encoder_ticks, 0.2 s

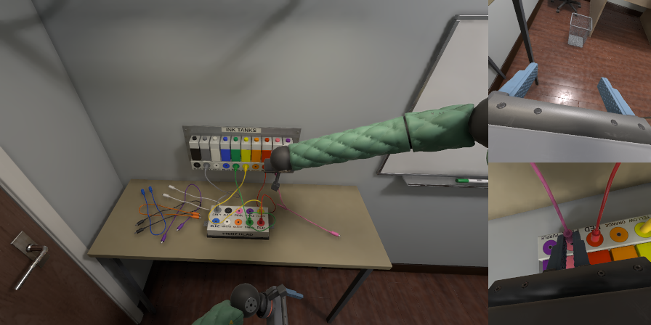R joints 91 31 -121 100 41 -54 -85, 862 -98 1019, 60 1 -80, -2 100 0, 12. L joints -3 18 -47 109 -123 51 -58, 403 -169 812, 0 -87 -50, -100 0 0, 99. Torso joints 906. Base. Camera 147 2 1674, 76 3 -65, 4 -100 0
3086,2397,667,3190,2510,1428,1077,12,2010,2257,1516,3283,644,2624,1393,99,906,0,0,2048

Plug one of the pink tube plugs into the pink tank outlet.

3085,2395,668,3182,2506,1432,1076,0,2010,2257,1516,3284,644,2624,1393,99,906,0,0,2048
